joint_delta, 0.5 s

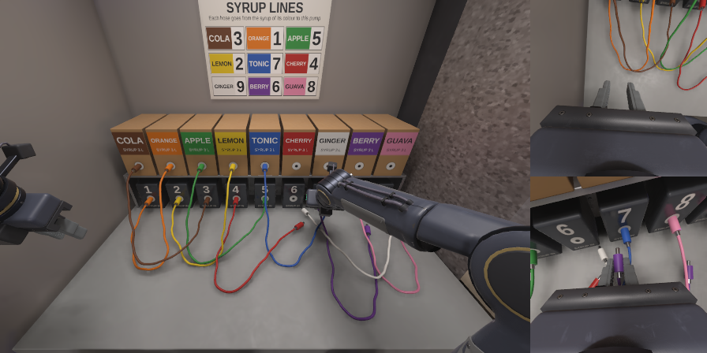R joints -28 20 -15 93 -42 39 43, 588 -185 80, 63 -9 -77, -15 -99 0, 17. L joints -29 -21 -23 87 -28 86 -4, 342 387 217, 43 0 -90, 0 -100 0, 30. Torso joints 338. Base. Head 0 31. Camera 61 1 515, 86 0 -52, 0 -100 0

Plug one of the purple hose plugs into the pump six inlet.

R496595543434525477465484 B500500500 E500501
